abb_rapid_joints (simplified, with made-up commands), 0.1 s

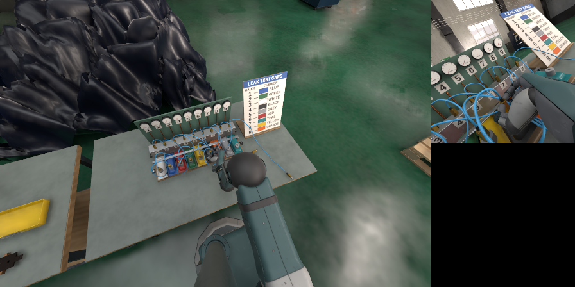R joints -87 67 109 -71 78, 54 615 882, -55 76 -34, 81 58 0, 2, tips 17 36 106, 18 59 107, 7 46 62. Torso joints 708. Base. Head 70 60. Camera -37 236 1643, 17 47 -87, 94 -34 0
MoveAbsJ [-87.2,66.9,109.5,-70.6,78.1], v10, fine, tool0;
g_MoveTo 1.6;
Set_thumb [17.3,35.8,105.9];
Set_index [18.3,59.1,107.2];
Set_middle [6.6,45.7,62.5];
Set_torso [708.4];
Set_base [0.0,0.0,0.0];
Set_head [70.3,60.0];

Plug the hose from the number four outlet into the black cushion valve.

MoveAbsJ [-87.3,68.3,108.6,-72.7,76.1], v100, fine, tool0;
g_MoveTo 0.0;
Set_thumb [20.3,55.6,92.9];
Set_index [22.3,41.0,95.2];
Set_middle [6.6,45.7,62.6];
Set_base [-0.1,0.0,0.0];
